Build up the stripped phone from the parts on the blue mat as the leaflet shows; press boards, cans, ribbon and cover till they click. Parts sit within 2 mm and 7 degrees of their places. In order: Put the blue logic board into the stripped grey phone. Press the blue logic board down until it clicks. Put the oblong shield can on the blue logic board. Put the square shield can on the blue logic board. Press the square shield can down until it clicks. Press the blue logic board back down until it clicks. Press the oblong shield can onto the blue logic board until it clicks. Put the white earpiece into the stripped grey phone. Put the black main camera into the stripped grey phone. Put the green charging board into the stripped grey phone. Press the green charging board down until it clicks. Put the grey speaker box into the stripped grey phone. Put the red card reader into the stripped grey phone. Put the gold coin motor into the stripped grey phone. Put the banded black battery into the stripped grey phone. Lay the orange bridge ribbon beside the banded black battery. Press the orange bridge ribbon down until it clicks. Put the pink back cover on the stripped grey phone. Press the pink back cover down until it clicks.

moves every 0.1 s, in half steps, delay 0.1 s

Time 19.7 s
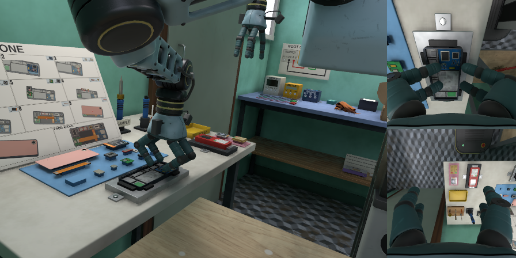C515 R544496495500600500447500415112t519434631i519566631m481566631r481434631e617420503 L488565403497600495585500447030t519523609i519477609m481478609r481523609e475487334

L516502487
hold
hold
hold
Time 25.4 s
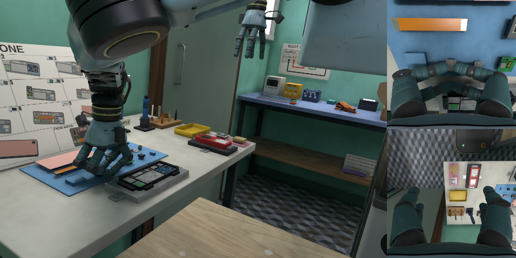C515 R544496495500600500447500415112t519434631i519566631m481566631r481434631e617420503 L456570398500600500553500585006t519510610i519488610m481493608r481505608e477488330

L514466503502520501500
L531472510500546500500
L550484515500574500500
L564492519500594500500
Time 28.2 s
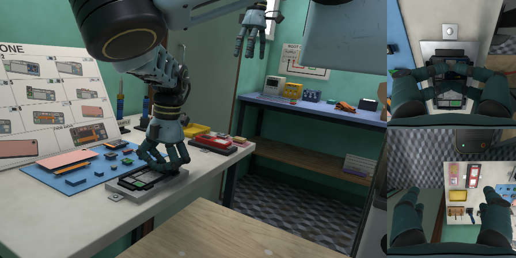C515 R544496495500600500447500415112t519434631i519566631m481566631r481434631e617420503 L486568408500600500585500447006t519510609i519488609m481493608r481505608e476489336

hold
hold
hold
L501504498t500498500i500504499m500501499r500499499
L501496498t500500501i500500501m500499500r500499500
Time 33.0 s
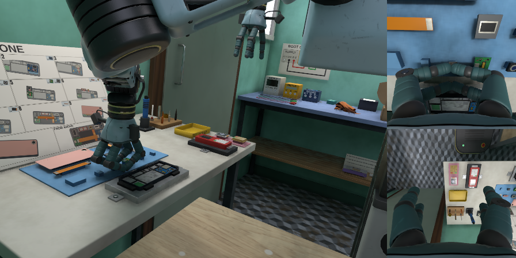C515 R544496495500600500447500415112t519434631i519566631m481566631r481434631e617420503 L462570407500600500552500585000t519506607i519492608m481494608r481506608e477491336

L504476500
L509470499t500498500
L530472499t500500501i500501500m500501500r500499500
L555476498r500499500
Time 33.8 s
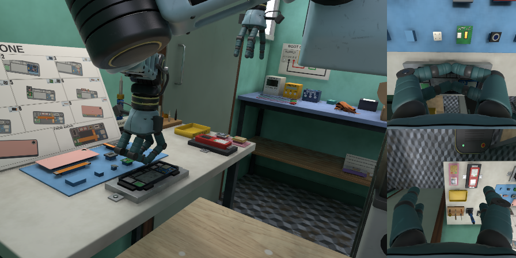C515 R544496495500600500447500415112t519434631i519566631m481566631r481434631e617420503 L479564407499600500553501585000t519506608i519493609m481494609r481507609e478491333

L601500499r500498499
L586502499
L561508498t500499500i500502499m500502499
L539512498
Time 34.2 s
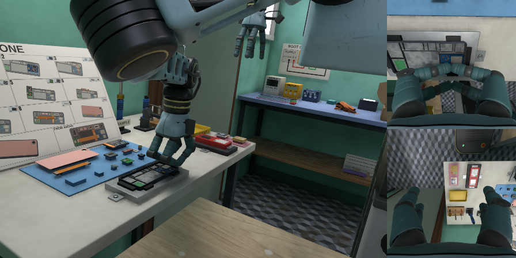C515 R544496495500600500447500415112t519434631i519566631m481566631r481434631e617420503 L494565407500600500553500585000t519506609i519493609m481493609r481507609e479494334

L518510498
L509506499t500499499
hold
hold
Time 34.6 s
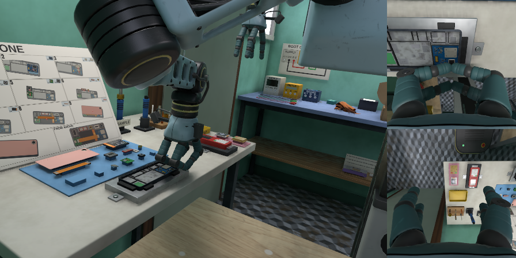C515 R544496495500600500447500415112t519434631i519566631m481566631r481434631e617420503 L496566407500600500553500585000t519506608i519493609m481494609r481507609e480495334

L501500498
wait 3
L486496499m500501499
L468492498t500501500i500500499m500499499r500501499
L441492498t500505501i500496500m500495500r500505500
L417496498t500508500i500493500m500493500r500507500
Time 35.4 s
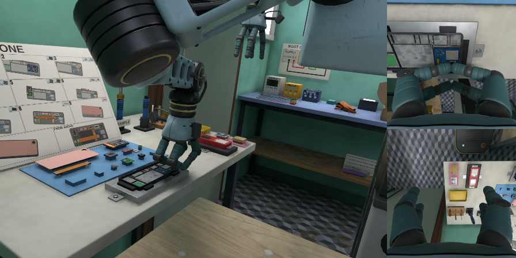C515 R544496495500600500447500415112t519434631i519566631m481566631r481434631e617420503 L494566407500600500553500585000t519506608i519493609m481493608r481507609e479495334

L393498499t500507501m500494501
L380498500t500504500
L382498499
L397500498m500499500
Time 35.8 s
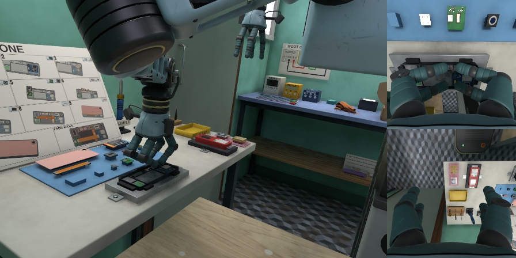C515 R544496495500600500447500415112t519434631i519566631m481566631r481434631e617420503 L475565407501600500553500585012t519514609i519486609m481487609r481513609e477491334

L426506497
L454510497
L479510498
L494506500
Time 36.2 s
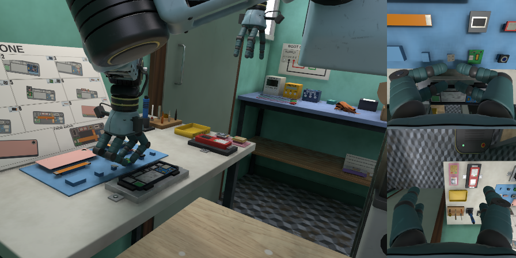C515 R544496495500600500447500415112t519434631i519566631m481566631r481434631e617420503 L463566407501600500553500585012t519514609i519486609m481486609r481514609e477490335

hold
hold
hold
L501500498
hold
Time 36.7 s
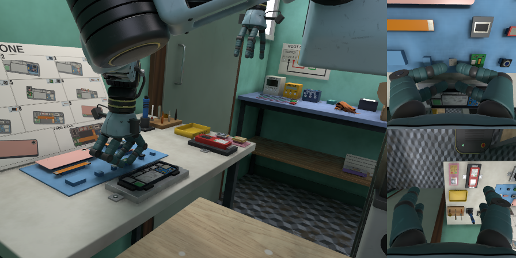C515 R544496495500600500447500415112t519434631i519566631m481566631r481434631e617420503 L462567407500600500553500585012t519514609i519486609m481486609r481514609e477490335

hold
L504508501500496500500
L506516502500492500500
L506518502500492500500
L504514501
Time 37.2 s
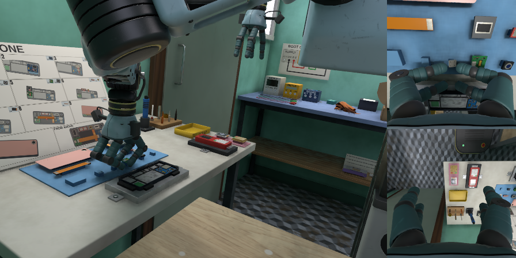C515 R544496495500600500447500415112t519434631i519566631m481566631r481434631e617420503 L462569408500600500551500586012t519514609i519486609m481486609r481514609e477491336

hold
hold
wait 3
Lt500495500i500505500m500505500r500495500
hold
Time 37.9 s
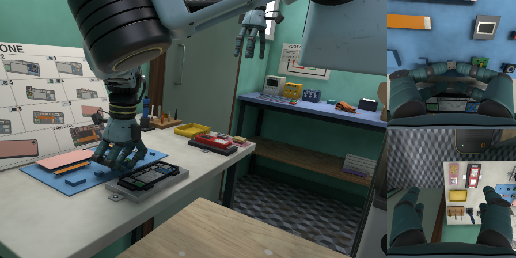C515 R544496495500600500447500415112t519434631i519566631m481566631r481434631e617420503 L462570408500600500550500587012t519514609i519486609m481486609r481514609e477492336

Lt500495500i500505500m500505500
Lt500495500i500505500m500505500r500495500
Lt500500499i500500499m500505500r500495500
Lt500499499i500501499m500503500r500497500
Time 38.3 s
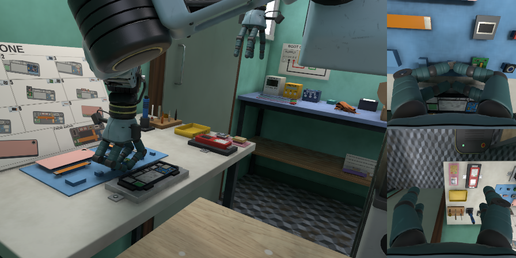C515 R544496495500600500447500415112t519434631i519566631m481566631r481434631e617420503 L462570408500600500550500587004t519510610i519489610m481492609r481508609e477492336

Lt500498497i500504497m500501498r500499498
Lt500496497i500506496m500503496r500497496
L501496498t500496498
L503490499r500497498
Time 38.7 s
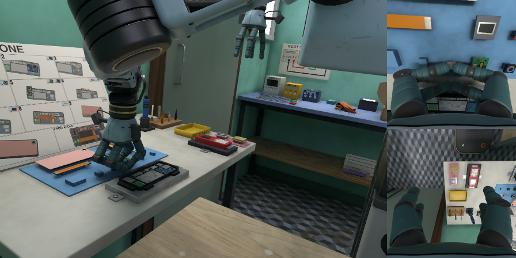C515 R544496495500600500447500415112t519434631i519566631m481566631r481434631e617420503 L462570408500600500550500587003t519509608i519490609m481493608r481507608e477492336

L503482499
L504474500
L516470498
L539472498
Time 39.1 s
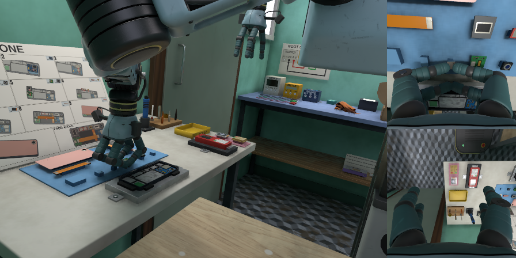C515 R544496495500600500447500415112t519434631i519566631m481566631r481434631e617420503 L462568408500600500550500587003t519509609i519490609m481494607r481506608e477491336

L567480498500502500500
L591490497
L605496496500504500500
L609498496500504500500
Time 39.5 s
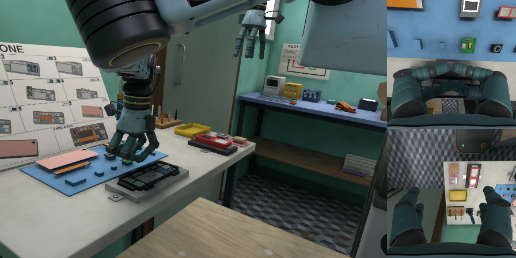C515 R544496495500600500447500415112t519434631i519566631m481566631r481434631e617420503 L472564408500600500550500586003t519509609i519490609m481494607r481506608e477491334

L605500496e505512504
L594500496501504498500
L574504497
L550510498
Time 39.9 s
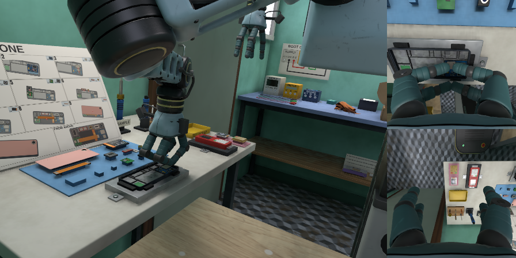C515 R544496495500600500447500415112t519434631i519566631m481566631r481434631e617420503 L490564407499600500552500585003t519509609i519490609m481494607r481506608e478493333

L529512498
L513510499
hold
hold
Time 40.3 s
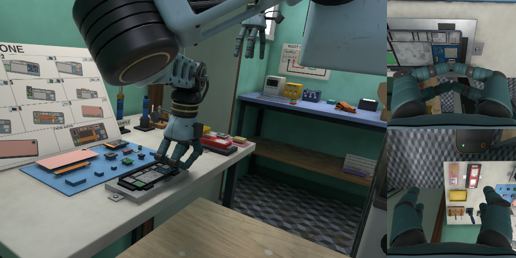C515 R544496495500600500447500415112t519434631i519566631m481566631r481434631e617420503 L496566407500600500553500585003t519509609i519490609m481494607r481506608e479495334

hold
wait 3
L499504497500504500500
L499510497500506500500
L498510499
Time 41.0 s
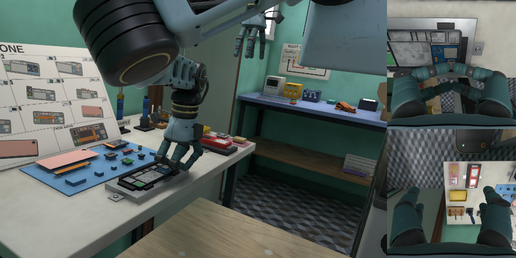C515 R544496495500600500447500415112t519434631i519566631m481566631r481434631e617420503 L496567407500600500554500584003t519509609i519490609m481494607r481506608e479495334

L500506500
hold
hold
Lt500497498i500503499m500503498
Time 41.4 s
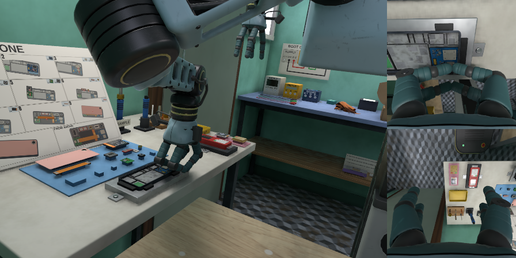C515 R544496495500600500447500415112t519434631i519566631m481566631r481434631e617420503 L496568408500600500555500583000t519508608i519494606m481494607r481506608e479495335

hold
Lr500497498
hold
hold
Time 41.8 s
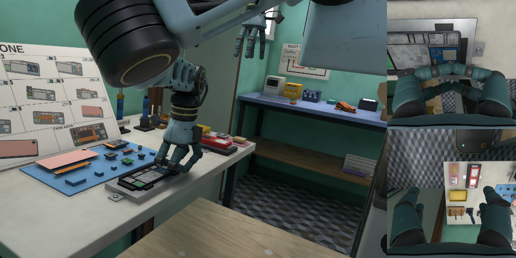C515 R544496495500600500447500415112t519434631i519566631m481566631r481434631e617420503 L496568408500600500555500583000t519507608i519494607m481494607r481506608e479495335

hold
Lt500499500i500499501m500501500r500499500
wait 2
Li500501500
Lm500502499
Lt500500499i500501500m500501499r500499499
L501498498t500503500i500497501m500497500r500503500
Lt500506500i500493501m500494500r500507500
Lt500506501m500493501r500507501
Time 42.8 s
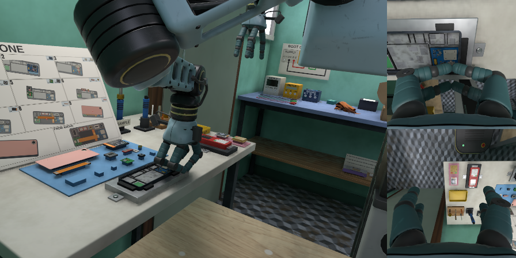C515 R544496495500600500447500415112t519434631i519566631m481566631r481434631e617420503 L496568407500600500555500583000t519509609i519492608m481492608r481508608e479495335

Li500495501
Lt500502500
hold
Li500499500
hold
L501496498
L501494498
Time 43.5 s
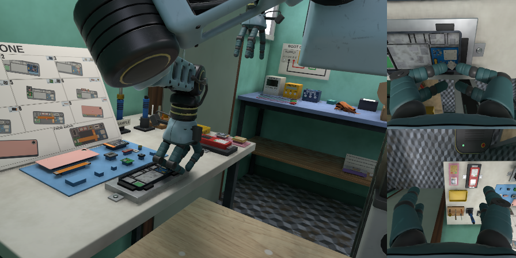C515 R544496495500600500447500415112t519434631i519566631m481566631r481434631e617420503 L496568407500600500555500583012t519514609i519486609m481486609r481514609e479495335

L501490498
L501490498
L501490498
L504494501503500499500
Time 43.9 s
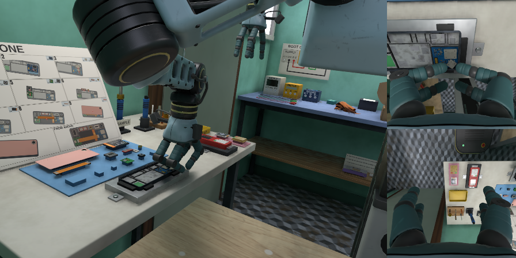C515 R544496495500600500447500415112t519434631i519566631m481566631r481434631e617420503 L496566407500600500555499583012t519514609i519486609m481486609r481514609e479495334

L508498507506500496500
L511502511509500495500
L511502511509500495500
L509502506506500496500
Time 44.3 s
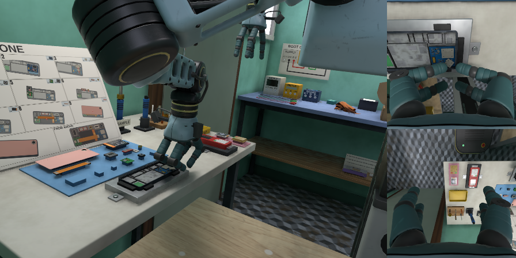C515 R544496495500600500447500415112t519434631i519566631m481566631r481434631e617420503 L497566409502600503555496583012t519514609i519486609m481486609r481514609e479495334

hold
hold
hold
hold
L501500498500502500500t500499500i500501500m500501500r500499500
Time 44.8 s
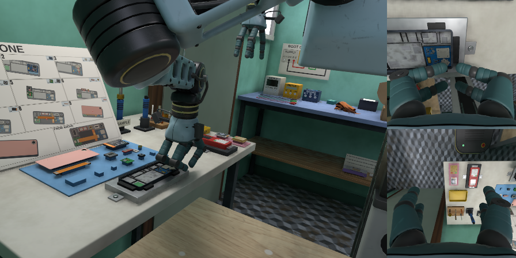C515 R544496495500600500447500415112t519434631i519566631m481566631r481434631e617420503 L498566410504600506555493583012t519514609i519486609m481486609r481514609e480495334

L500500496500508500500i500502499m500502499r500498499
L498500495499516502500t500497498i500505497m500505497r500495497
L495500491497528503500t500499499i500501499m500502499r500498499
L494500489497538503500t500498499i500503498m500503498r500497498
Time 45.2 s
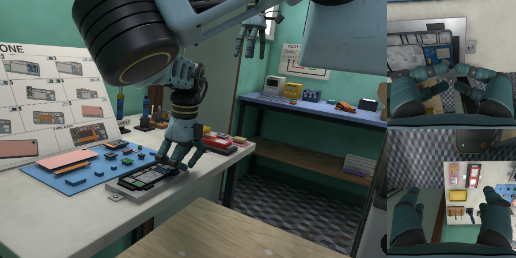C515 R544496495500600500447500415112t519434631i519566631m481566631r481434631e617420503 L497566409504600505560494580007t519512608i519489608m481489608r481511608e479495333

L492500488497544503500t500500501i500500501m500500501r500500501
L490500487497546503500t500499500i500502499m500502499r500498499
L492500488496546505500t500500501i500499502m500499502r500501502
L492500488496546505500
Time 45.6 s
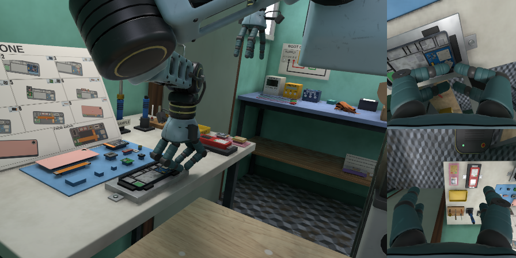C515 R544496495500600500447500415112t519434631i519566631m481566631r481434631e617420503 L496566407502600502581497559005t519511608i519490607m481490608r481510607e478493334

L491500490498544506500
L493500491499540504500
L494500493499526502500
hold
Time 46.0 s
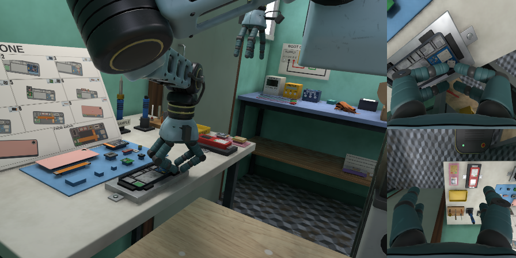C515 R544496495500600500447500415112t519434631i519566631m481566631r481434631e617420503 L494566406500600500592500539007t519511609i519489609m481489609r481511609e477491334

hold
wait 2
L501502498500502500500
L501506498
L501508498
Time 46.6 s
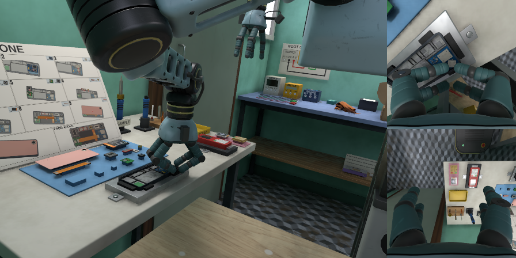C515 R544496495500600500447500415112t519434631i519566631m481566631r481434631e617420503 L494567405500600500593500537007t519511609i519489609m481489609r481511609e477491334

L501508498
hold
hold
L503500499
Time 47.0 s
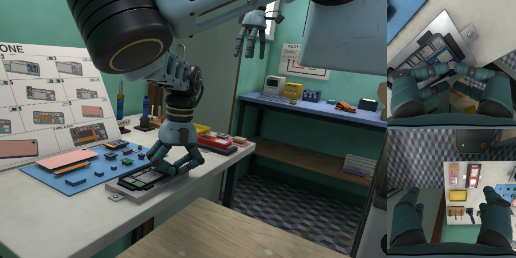C515 R544496495500600500447500415112t519434631i519566631m481566631r481434631e617420503 L494568405500600500593500536006t519511608i519489609m481489609r481511609e477491334

Lt500501501
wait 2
Lt500496501i500505500m500505500r500495500
hold
Lt500495500i500505500m500505500r500495500
Lt500499499i500502498m500500499r500500499
L499502497500502500500t500498498i500505496m500502498r500498498
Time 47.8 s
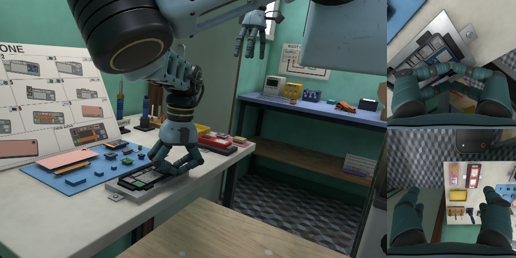C515 R544496495500600500447500415112t519434631i519566631m481566631r481434631e617420503 L494568406500600500593500536003t519509610i519490611m481493610r481507609e477491334

Lt500497496i500506494m500504496r500497496
L501500498t500497497i500506496m500504497
L501498498
L501496498
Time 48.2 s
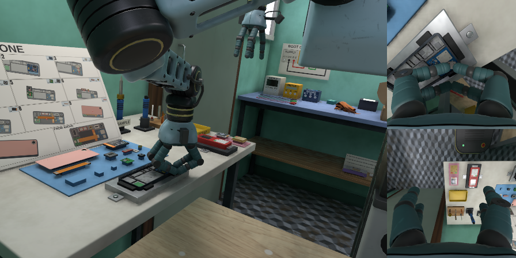C515 R544496495500600500447500415112t519434631i519566631m481566631r481434631e617420503 L494568405500600500593500536003t519510609i519490609m481494608r481506607e477491334

L501494498
L501494498500494500500
L503496499500486500500
L504496500500476500500
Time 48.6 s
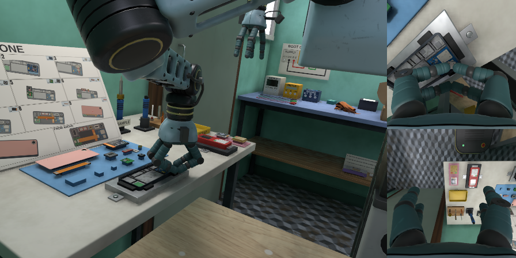C515 R544496495500600500447500415112t519434631i519566631m481566631r481434631e617420503 L494567405500600500593500537003t519509609i519490610m481494608r481506607e477491334

L507498503500464500500
L507498503500456500500
L509498504500452500500
L507498503499452502500
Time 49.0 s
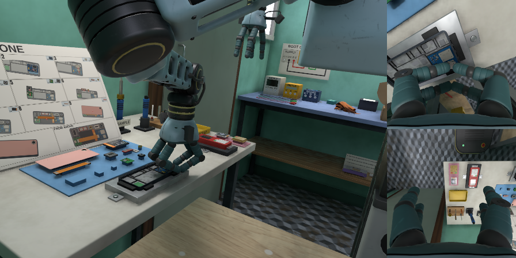C515 R544496495500600500447500415112t519434631i519566631m481566631r481434631e617420503 L495567406501600500583500556003t519509609i519490610m481494608r481506607e478492334

L507498503499452502500
L507498505502452501500
L507498505502454501500
L505498504500464500500
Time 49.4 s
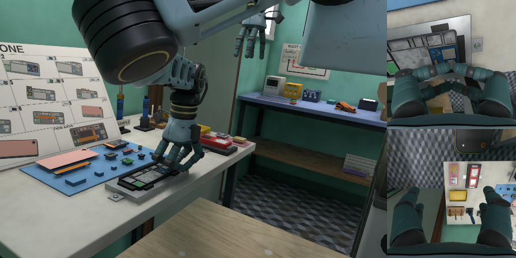C515 R544496495500600500447500415112t519434631i519566631m481566631r481434631e617420503 L496567407500600500563500577003t519509609i519490610m481494608r481506607e479494334

hold
hold
hold
hold
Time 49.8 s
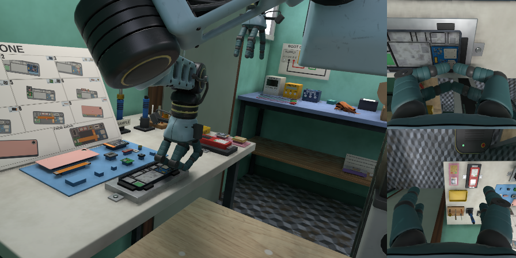C515 R544496495500600500447500415112t519434631i519566631m481566631r481434631e617420503 L496566408500600500553500585003t519509609i519490610m481494608r481506607e480495335

hold
L503502499500498500500
L503506499500496500500
L503508499
hold
L501502498502498501500
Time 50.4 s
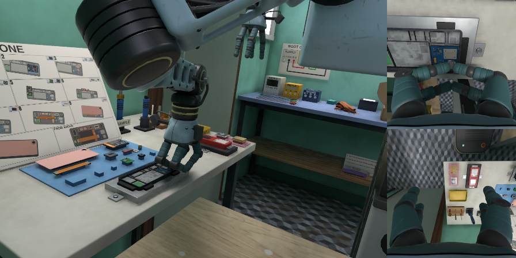C515 R544496495500600500447500415112t519434631i519566631m481566631r481434631e617420503 L496568408500600500552500586003t519509609i519490610m481494608r481506607e480496335

hold
Lt500497499i500506495
hold
hold
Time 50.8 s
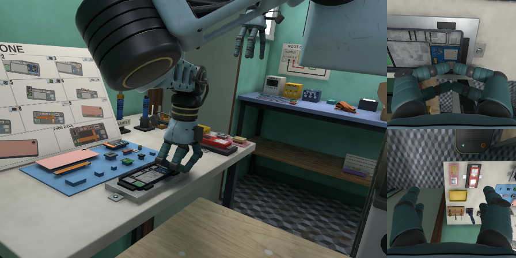C515 R544496495500600500447500415112t519434631i519566631m481566631r481434631e617420503 L496568408500600500551500586003t519510609i519490610m481494608r481506607e480496335

Lt500498499i500503498m500501499r500499499
Lt500500499i500500501m500499500r500499500
L501498498t500502499i500497500m500498500r500502500
Lt500504499i500495500m500496500r500504500
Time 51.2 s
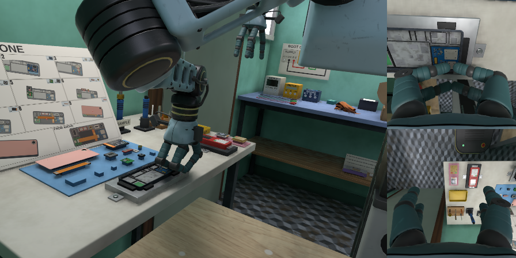C515 R544496495500600500447500415112t519434631i519566631m481566631r481434631e617420503 L496568408500600500551500586004t519510609i519490610m481493608r481507608e480496335

Lt500504500m500494500r500506500
Lr500505501
Lm500496501r500504501
hold
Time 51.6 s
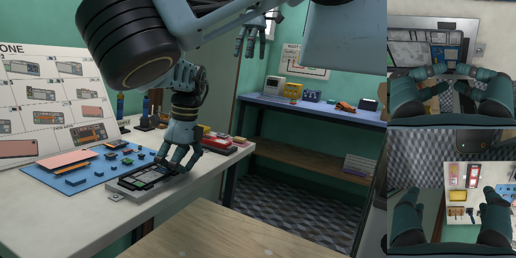C515 R544496495500600500447500415112t519434631i519566631m481566631r481434631e617420503 L496568407500600500551500586012t519514609i519486609m481487608r481513608e480496334

hold
L503496499
L503494499
L501490498
L501490498
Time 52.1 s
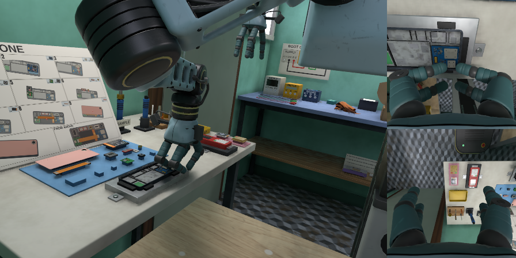C515 R544496495500600500447500415112t519434631i519566631m481566631r481434631e617420503 L496567408500600500551500586012t519514609i519486610m481486609r481513608e480496334

L501490498
L504494501503500499500
L506498507506500496500
L509500510509500495500
